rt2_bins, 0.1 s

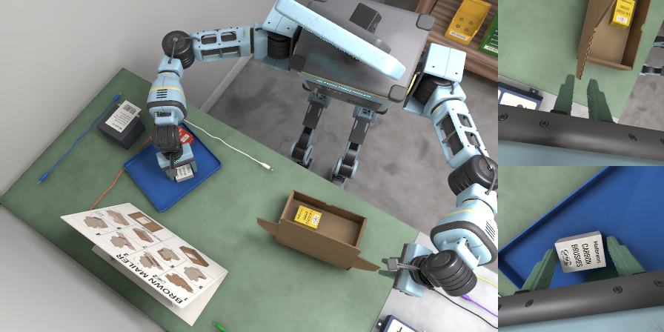R 546 -418 28, 11 11 -99, 69 -73 -1, 73. L 642 267 226, -4 -40 -92, -100 -2 6, 20. Base. Camera 908 50 1232, -36 -20 -91, -40 92 -5

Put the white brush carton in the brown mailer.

0 128 128 127 128 128 128 89 128 128 128 128 128 128 209 128 128 128
